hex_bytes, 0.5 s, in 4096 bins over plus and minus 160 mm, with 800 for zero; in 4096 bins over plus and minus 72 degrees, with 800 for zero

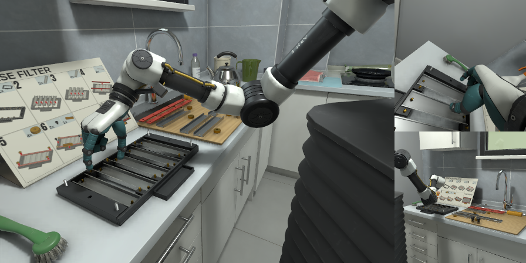R -221 274 440, -11 98 -14, -56 -18 -81, 44, tips 15 7 125, 15 87 125, 6 44 75, -10 40 66, -21 39 60. Base. Camera 359, -1 43 91, 100 2 0

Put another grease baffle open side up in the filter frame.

7187A07F186C7BBA17B5A7FF83B8018007BF8018007F3801800800800800800800800800800
